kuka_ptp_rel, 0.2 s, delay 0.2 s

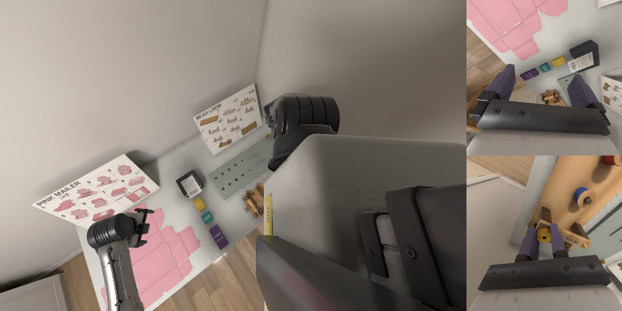R joints -4 45 -122 106 -28 -70 -131, -180 -246 118, 0 0 -100, 97 -24 0, 24. L joints 51 13 -69 87 51 -97 65, 497 4 328, 0 0 -100, 0 -100 0, 94. Torso joints 732. Base. Head -86 69. Camera 164 -56 975, 3 -36 -93, -100 -7 0

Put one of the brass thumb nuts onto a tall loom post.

R: PTP_REL {A1 0.00, A2 -0.02, A3 0.01, A4 -0.05, A5 0.00, A6 0.04, A7 0.02}
R: GRIP(0.0)
